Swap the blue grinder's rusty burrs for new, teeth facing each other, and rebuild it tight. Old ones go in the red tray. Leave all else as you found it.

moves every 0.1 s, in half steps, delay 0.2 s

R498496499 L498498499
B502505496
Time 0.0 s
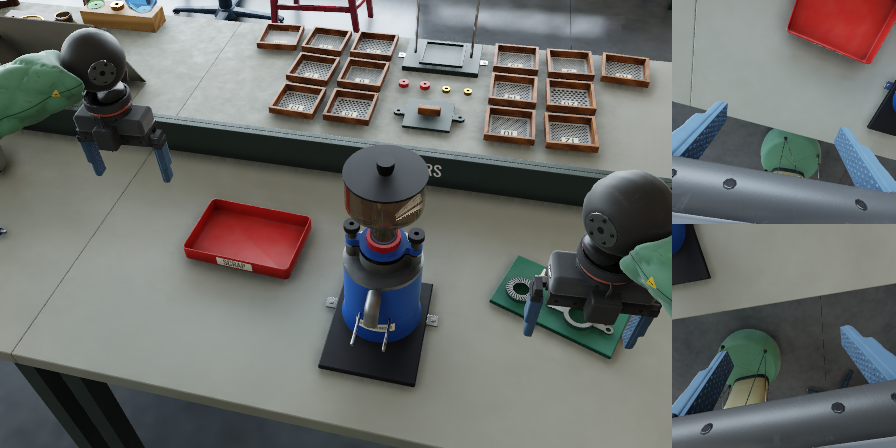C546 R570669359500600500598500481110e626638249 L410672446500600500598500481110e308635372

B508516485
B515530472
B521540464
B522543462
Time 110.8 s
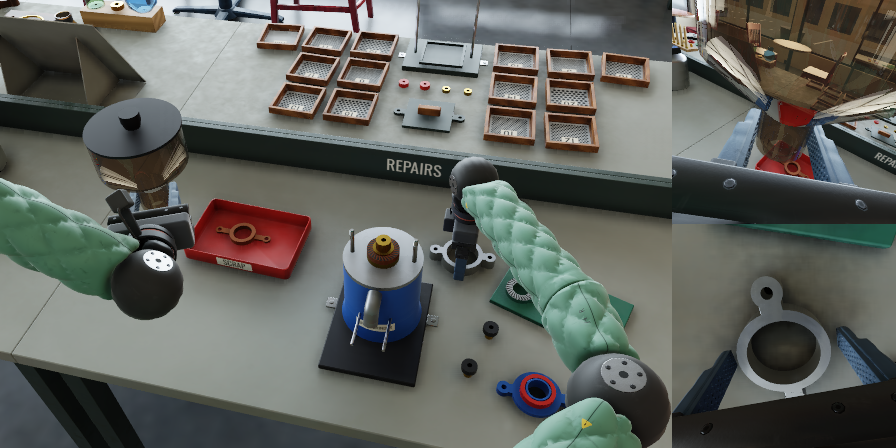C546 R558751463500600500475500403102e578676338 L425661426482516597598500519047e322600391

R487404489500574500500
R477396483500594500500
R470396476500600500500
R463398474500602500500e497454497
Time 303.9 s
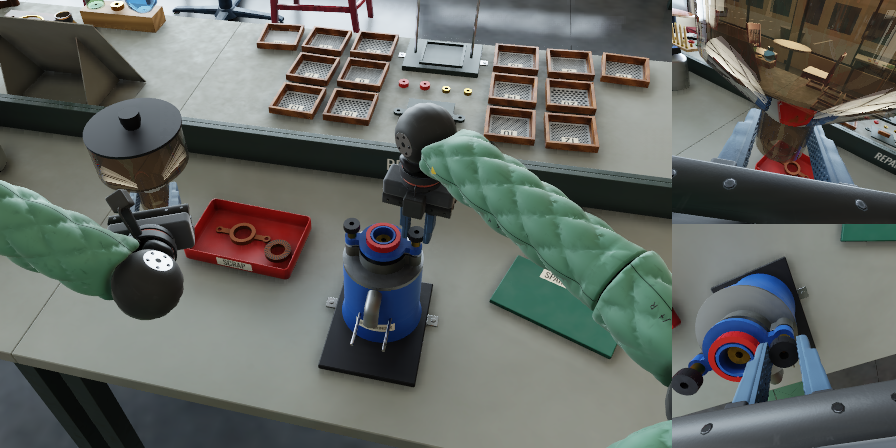C546 R527696428500600500583500444026e589640317 L425661425482516597598500519047e321601391

R498496499500616500500e486480511
R498496499500616500500
R498496499500612500500
R498496499500616500500e488488511
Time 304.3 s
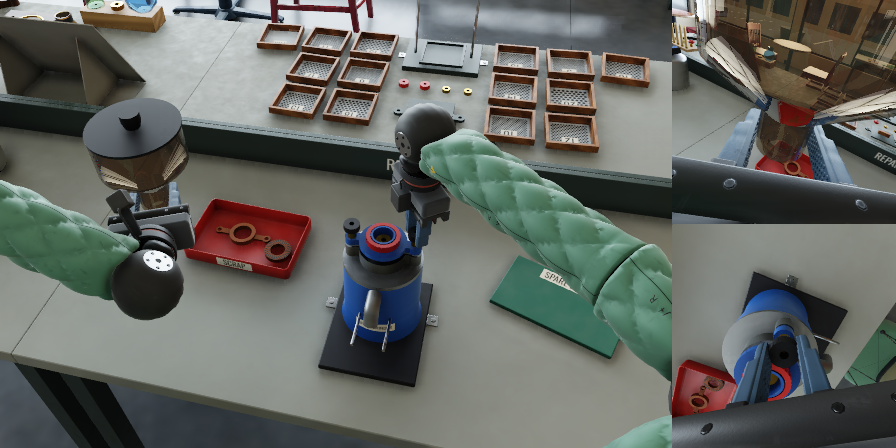C546 R527696428500600500516500401026e588636316 L425661425482516597598500519047e321601391

R498496499500616500500
R498496499500616500500e484480512
R498496499500616500500
R498496499500616500500e484478512
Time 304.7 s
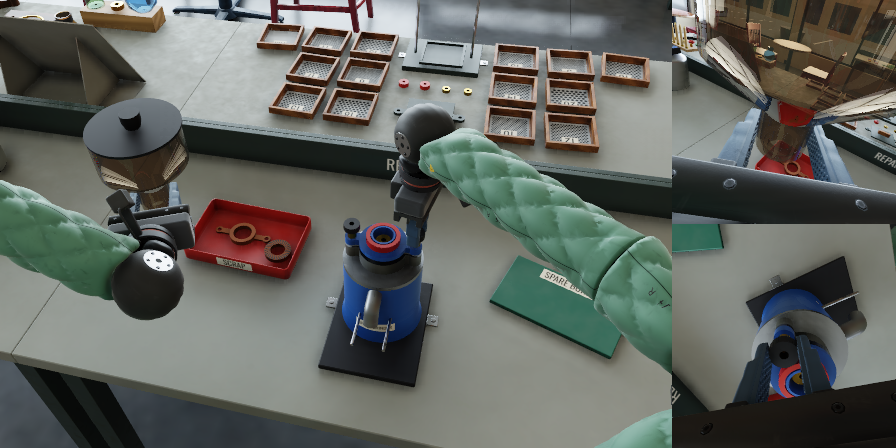C546 R527696428500600500432500427026e586632316 L425661425482516597598500519047e321601391

R498496499500616500500
R498496499500616500500e482478512
R498496499500614500500
R498496499500614500500e482478510
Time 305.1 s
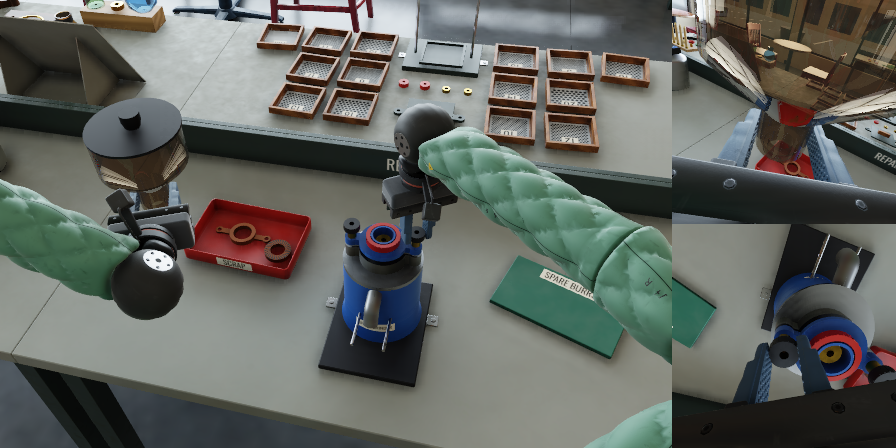C546 R527696428500600500400500490026e584626315 L425661425482516597598500519047e321601391

R498496499500612500500
R498496499500616500500e480476511
R498496499500616500500
R498496499500616500500e478474511
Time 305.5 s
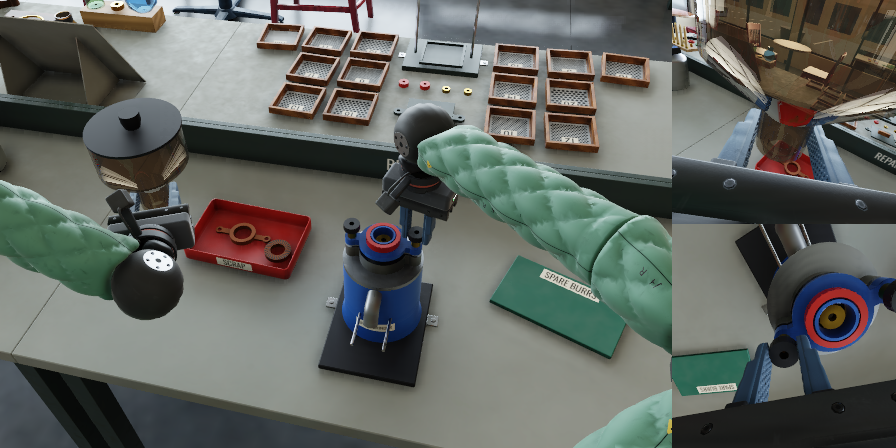C546 R527696428500600500431500573026e582620315 L425661425482516597598500519047e321601391

R498496499500614500500
R498496499500614500500
R498496499500616500500e474470512
R500496498500610500500
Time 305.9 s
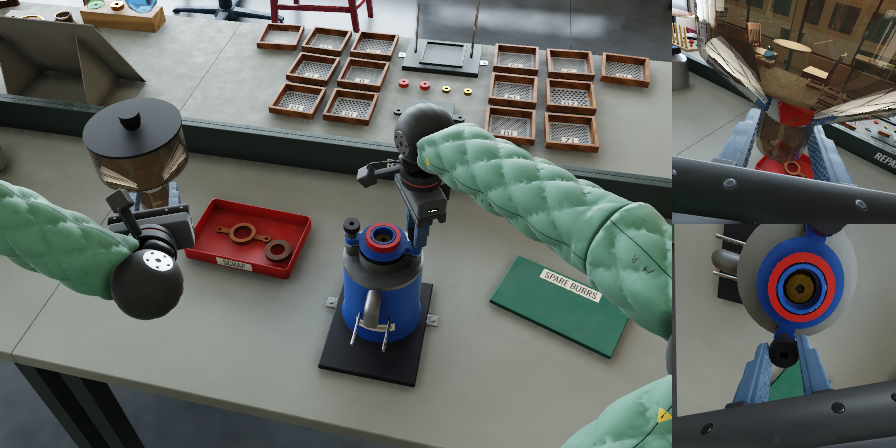C546 R527696428500600500505500600026e578614314 L425661425482516597598500519047e321601391

R500496498500570500500
R500496498500526500500
hold
hold
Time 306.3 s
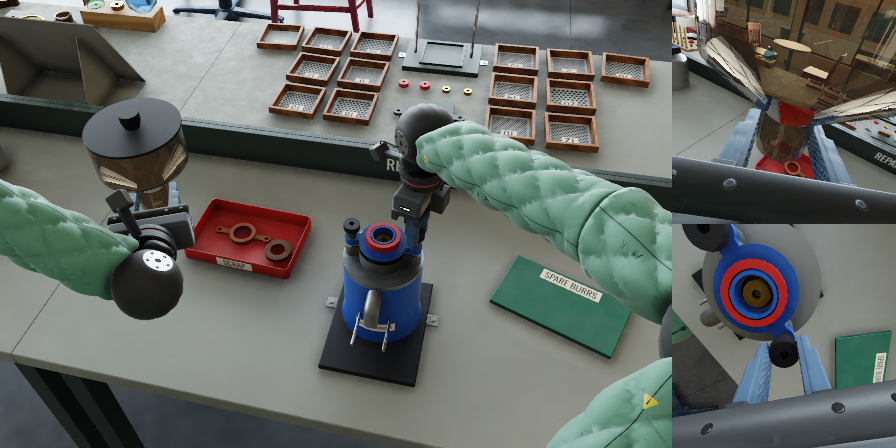C546 R527696428500600500554500584026e575609314 L425661426482516597598500519047e321601391

hold
hold
R498496499500494500511
R498496499500482500500
R500496498500446500500
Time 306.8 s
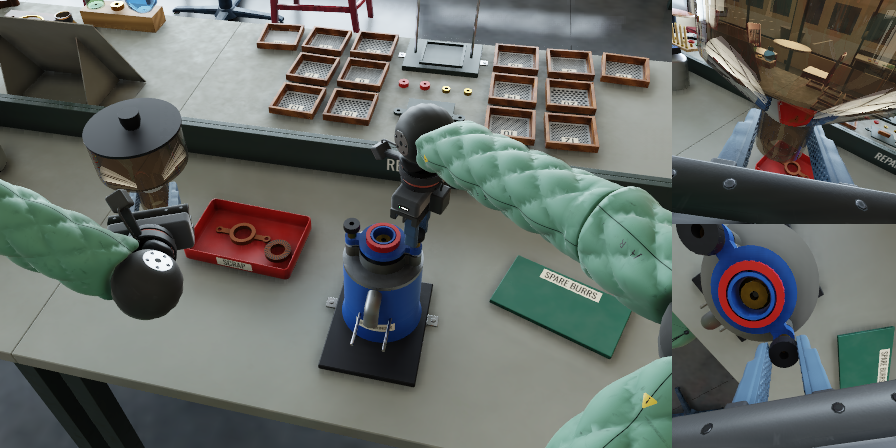C546 R527696428499600500553500585032e575609314 L425661426482516597598500519047e321601391

R500498498500410500500e512536516
R500500498502390500500
R498498499502384500500
R499498496500386500500
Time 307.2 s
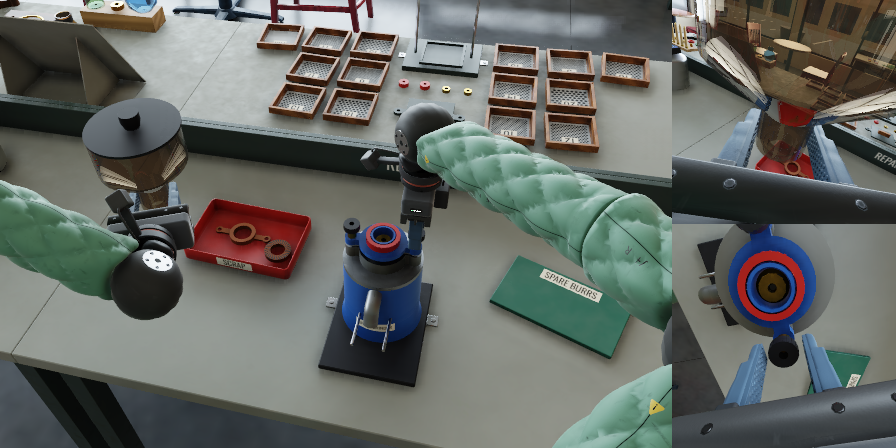C546 R527696428500600500501500600037e578614314 L425661426482516597598500519047e321601391

R500496498500384500500e510538516
R500496498500384500500
R498496499500384500500
R498498499500386500500e508536517
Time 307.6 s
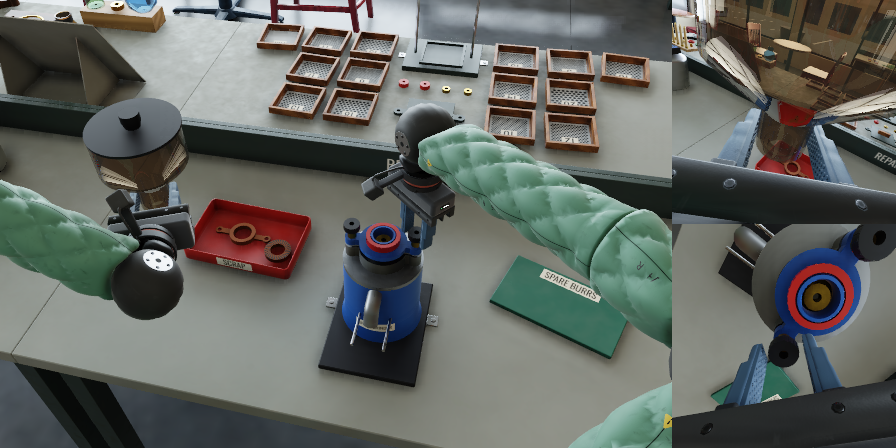C546 R527696428500600500427500569037e582621315 L425661425482516597598500519047e321601391

R500498498500384500500
R500496498502386500500
R497498497500388500500e506534515
R498496499500384500500
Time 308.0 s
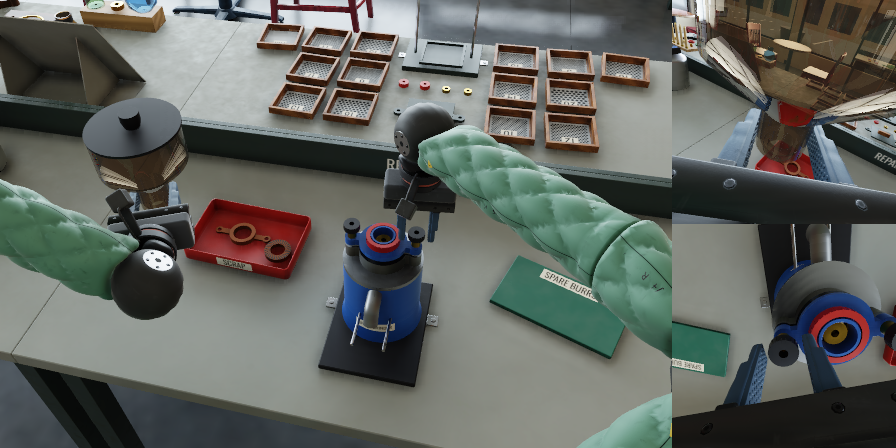C546 R527696428500600500400500495037e585627315 L425661426482516597598500519047e321601391

R498496499500382500500e502530516
R500498498500384500500
R498496499500384500500e501528514
R498498499500386500500
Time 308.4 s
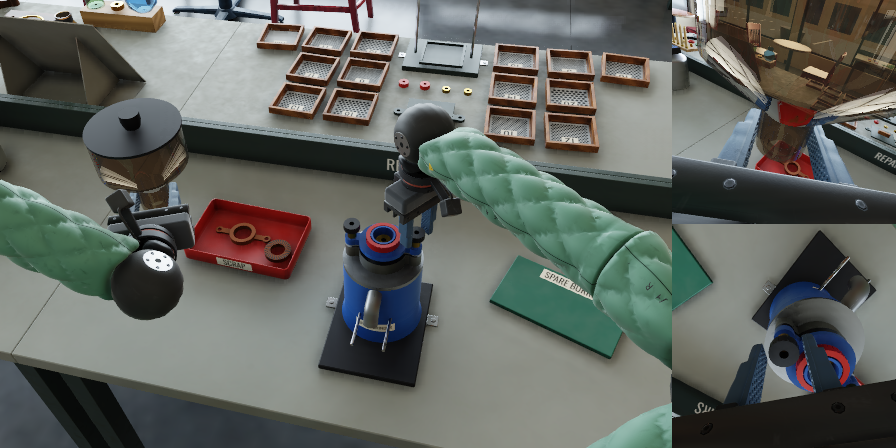C546 R527696428500600500444500417037e586632316 L425661425482516597598500519047e321601391

R500496498500386500500e501526514
R500498498500384500500
R498496499500386500500
R497498497500386500500e499526515
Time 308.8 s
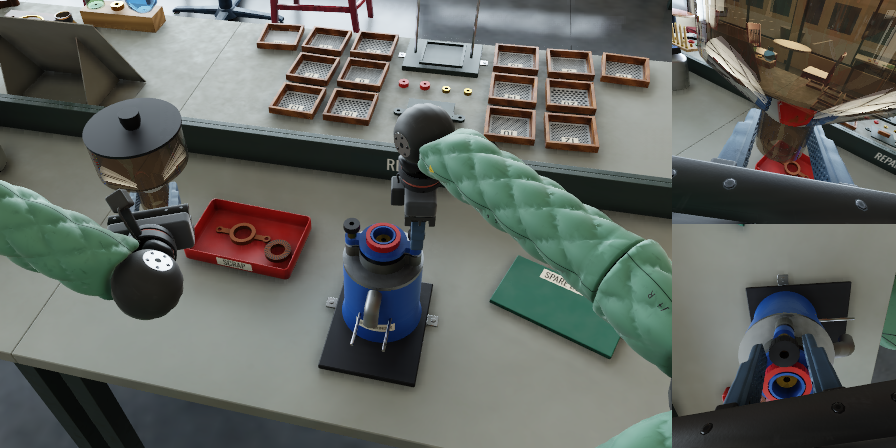C546 R527696428500600500522500402037e588637316 L425661425482516597598500519047e321601391

R498498499500384500500
R498496499500386500500e497522515
R498496499500384500500
R500496498500384500500e497522515
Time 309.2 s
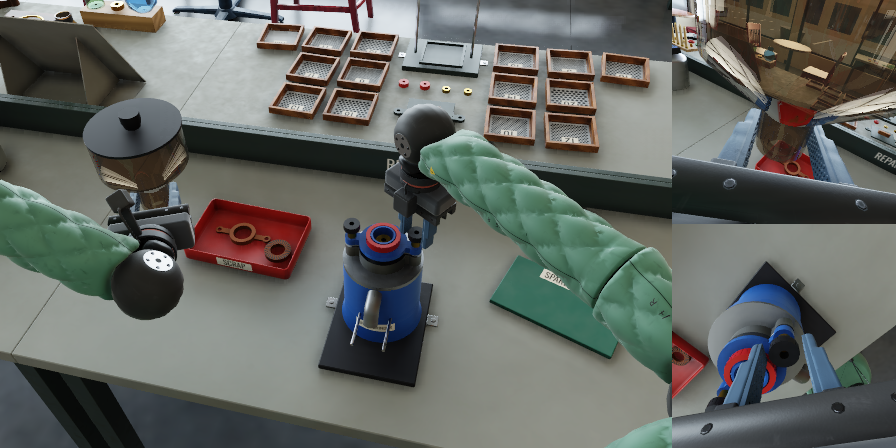C546 R527696428500600500580500440037e589641317 L425661425482516597598500519047e321601391

R500498498500392500500
R498496499500432500500
R498498499500472500500
hold
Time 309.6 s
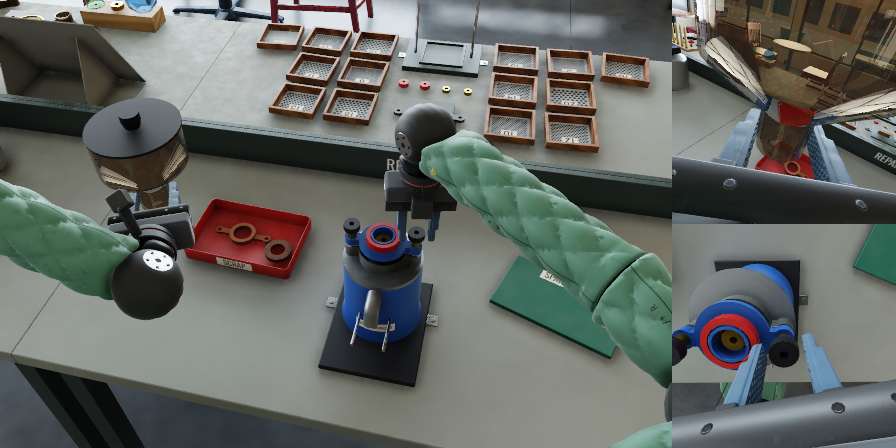C546 R527696428500600500600500507037e590644317 L425661425482516597598500519047e321601391

hold
R497496497500506500463
R497496497500518500500
R500496498500554500500e492494510
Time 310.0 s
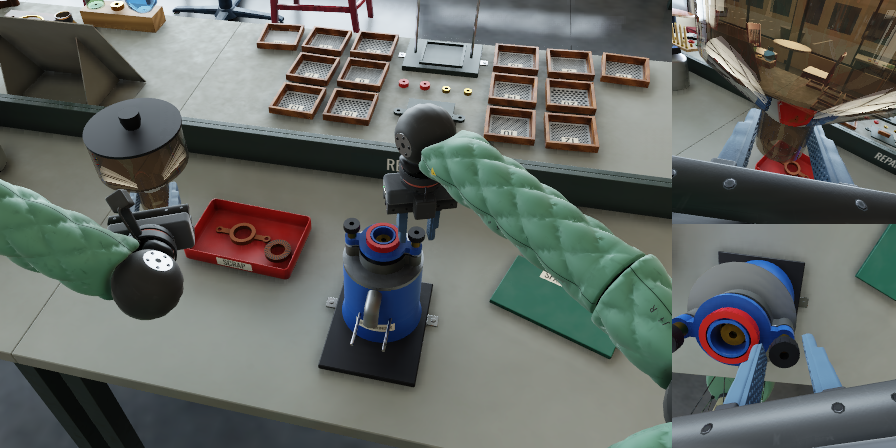C546 R527696428500600500600500506031e590644317 L425661425482516597598500519047e321601391

R498496499500592500500
R498496499500610498500e488484511
R498496499500614498500
R498496499500614500500
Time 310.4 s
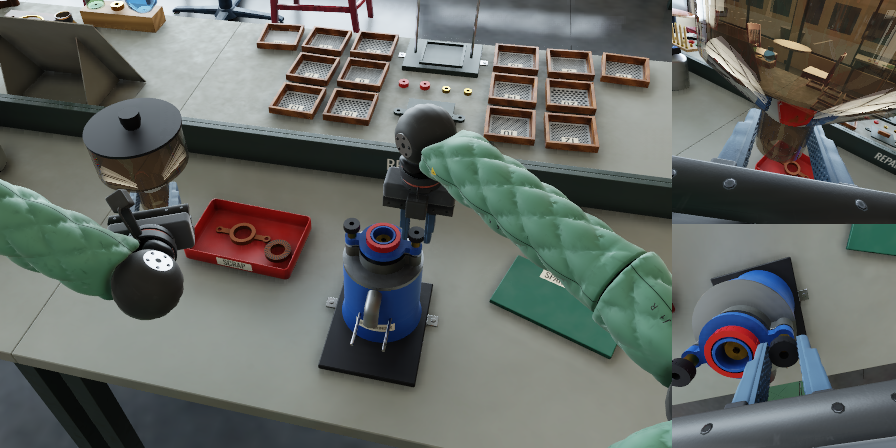C546 R527696428500600500584500446026e589641317 L425661425482516597598500519047e321601391

R498496499500614500500e490486509
R498496499500618500500
R498496499500618500500
R498496499500616500500e488484511
